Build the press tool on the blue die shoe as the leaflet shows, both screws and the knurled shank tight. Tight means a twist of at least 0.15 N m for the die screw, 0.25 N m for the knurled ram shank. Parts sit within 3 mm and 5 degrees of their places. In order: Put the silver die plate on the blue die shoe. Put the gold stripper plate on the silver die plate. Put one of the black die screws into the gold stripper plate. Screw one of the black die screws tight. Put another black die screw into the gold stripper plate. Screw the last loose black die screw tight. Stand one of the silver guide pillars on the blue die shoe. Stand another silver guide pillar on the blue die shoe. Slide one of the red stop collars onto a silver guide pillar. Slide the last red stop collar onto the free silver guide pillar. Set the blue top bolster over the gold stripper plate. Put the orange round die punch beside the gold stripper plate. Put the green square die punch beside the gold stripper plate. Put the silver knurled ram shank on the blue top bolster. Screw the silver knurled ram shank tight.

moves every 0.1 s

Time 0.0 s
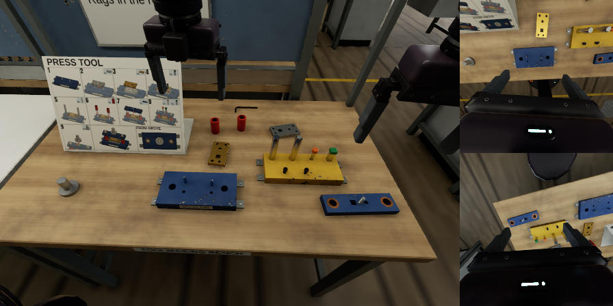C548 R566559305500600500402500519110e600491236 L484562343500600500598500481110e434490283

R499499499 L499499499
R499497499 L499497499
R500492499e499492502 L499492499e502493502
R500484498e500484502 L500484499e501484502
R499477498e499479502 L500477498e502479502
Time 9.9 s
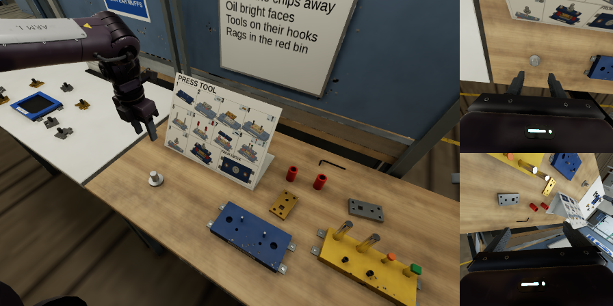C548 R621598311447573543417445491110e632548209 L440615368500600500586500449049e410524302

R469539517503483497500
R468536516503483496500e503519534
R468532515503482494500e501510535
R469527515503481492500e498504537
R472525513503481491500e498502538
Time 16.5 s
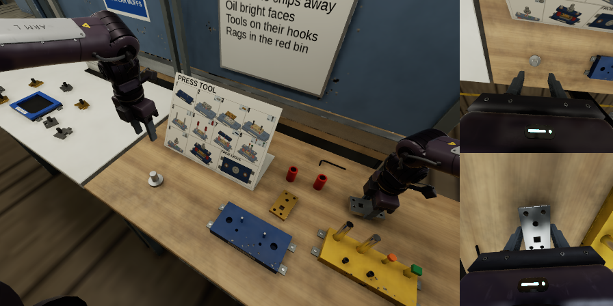C549 R612662330500600500470500404055e618552266 L440615367500600500586500449049e409524301

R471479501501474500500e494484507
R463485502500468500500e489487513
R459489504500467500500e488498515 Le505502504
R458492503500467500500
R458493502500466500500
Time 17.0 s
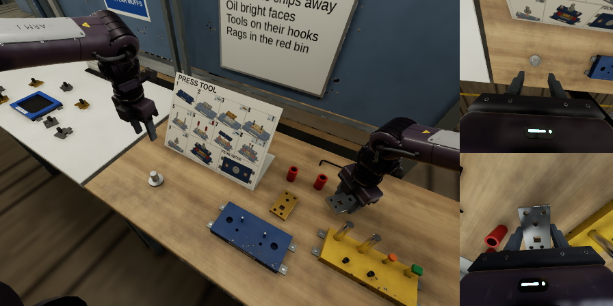C549 R590655332500600500534500406055e615548271 L440614367500600500586500449049e410524301

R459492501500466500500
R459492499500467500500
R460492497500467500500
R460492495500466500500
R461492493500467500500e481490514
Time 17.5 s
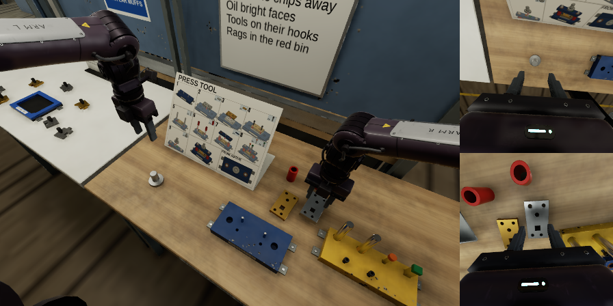C549 R568652332500600500584500446045e606543279 L440614367500600500586500449049e410524301

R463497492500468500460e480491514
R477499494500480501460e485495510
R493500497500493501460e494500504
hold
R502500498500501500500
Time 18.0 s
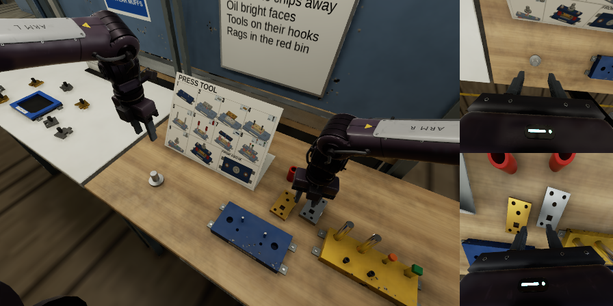C549 R560651331500600500595500469038e601540282 L440615367500600500586500449049e410524301

R501499498500501500461
hold
hold
R513506501500511500540
R526513503500522500540
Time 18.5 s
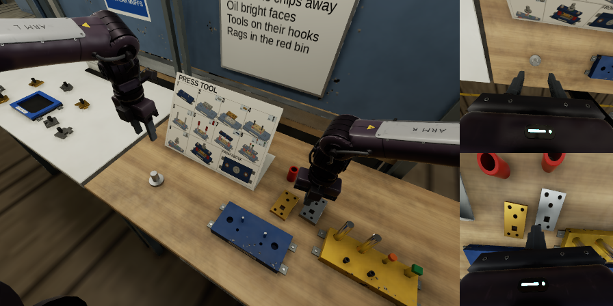C549 R564653331500600500590500457000e603541282 L440615367500600500586500449049e410524301

R528521503500523500540
R523526503500519500540
R513526501500511500540
R504521499501504500540
R499511499501500500533
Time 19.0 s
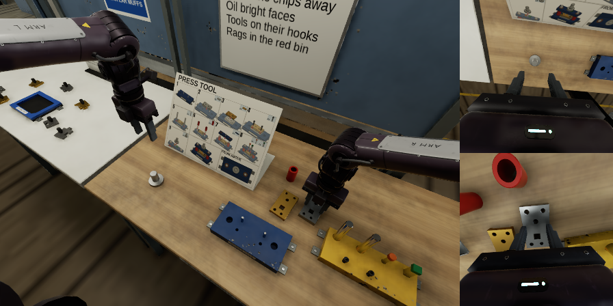C548 R571663333500600500578501438040e605550281 L440614368500600500586500449049e410524302

R500510498
hold
hold
hold
hold
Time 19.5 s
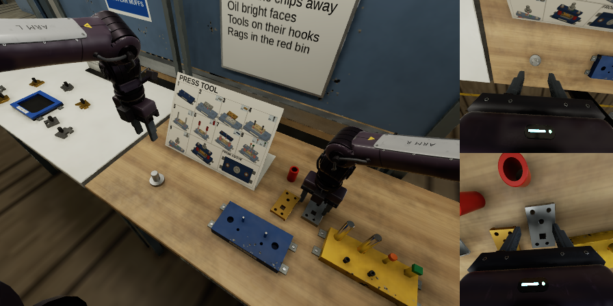C548 R571663334500600500578500438065e604550283 L441615368500600500586500449049e411524302

hold
hold
R507512492500498500500
R510513490500497500500
R510513490
hold
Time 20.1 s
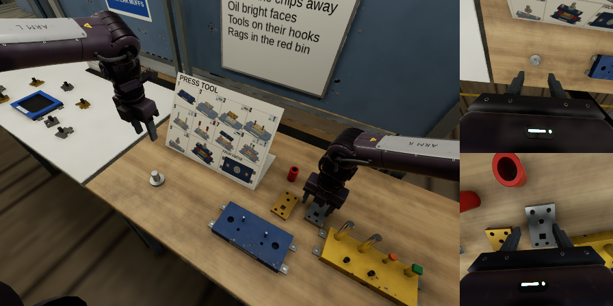C548 R573663333502600499579498439065e605550282 L441615368500600500586500449049e412524302

R504513495501499502500
hold
R505513494
R508514492501498502500
R510515490501497502500
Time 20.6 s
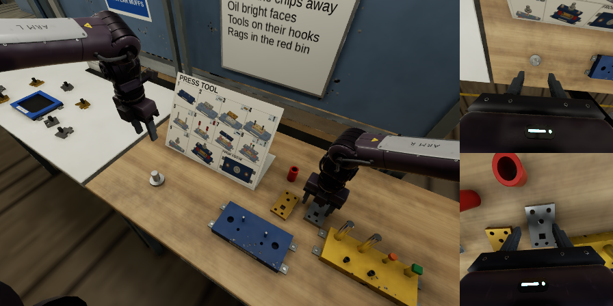C548 R573663333501600500580499440065e606550282 L441615368500600500586500449049e412524302

R511516489
hold
hold
R511518490
R512519489
hold
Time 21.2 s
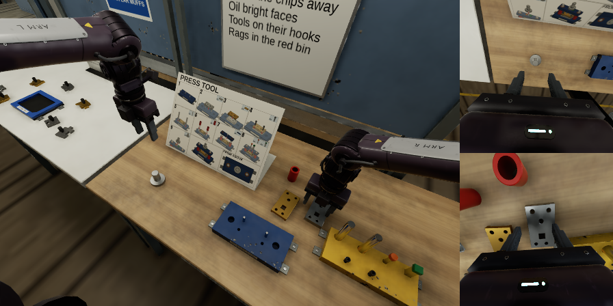C548 R574663333500600500581500441064e607550281 L441615368500600500586500449049e413524303

hold
R516525486e508519493
R520530483500499500460e511524491
R503501500500500500500e498500503
Re495498505
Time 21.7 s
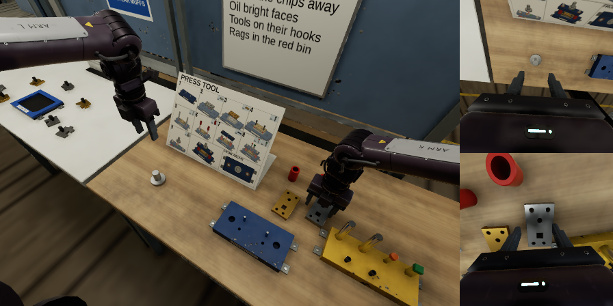C548 R576663332501600500581499441064e610552280 L442614368500600500586500449049e413524303

hold
R498501504501500502500e495498504 Le500501500
R495501506501500502512
hold
R499501502500500500507
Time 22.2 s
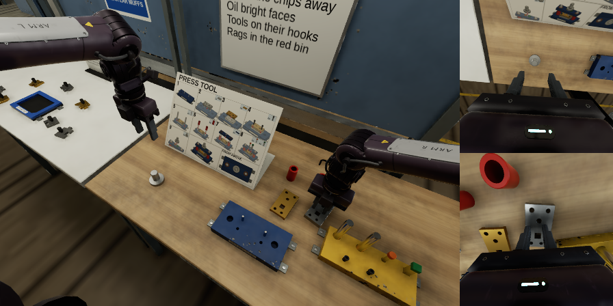C548 R576663332500600500580500441023e609552280 L441614369500600500586500449049e412524303

hold
hold
hold
hold
R500491497500507500540
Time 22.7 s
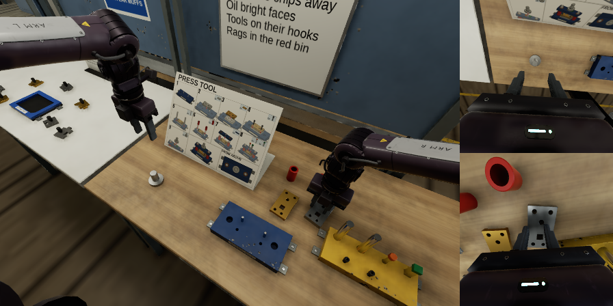C548 R575662331500600500579500439030e608551279 L440614368500600500586500449049e410523301

R499483496500514500540
R499485498501511500540
R500495498500504500540
R501499499500500500533
hold
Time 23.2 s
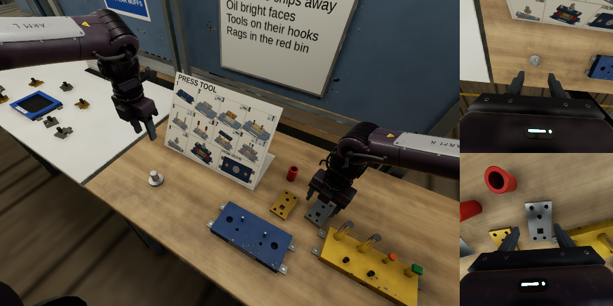C548 R574658331500600500571500430071e609550277 L440614367500600500586500449049e410523301

R500500499
hold
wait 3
R501500499
R502500499
hold
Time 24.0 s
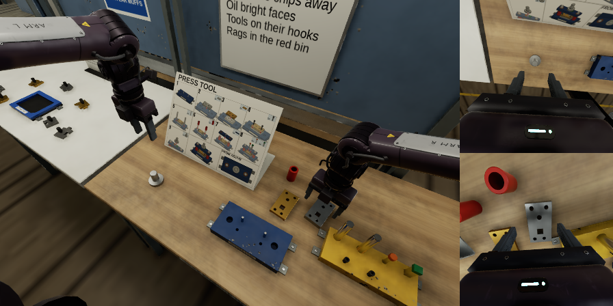C549 R574658331500600500571500430085e609550277 L440614367500600500586500449049e410523301

R501500498
hold
hold
R503507497
R505515495
R504518495
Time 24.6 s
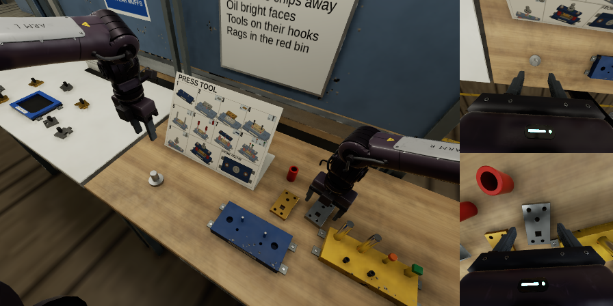C549 R576661330500600500571500430085e610552277 L440614367500600500586500449049e410523301

R502516498500501500500
R500509498
R500502499
hold
hold
R501500499500500500460
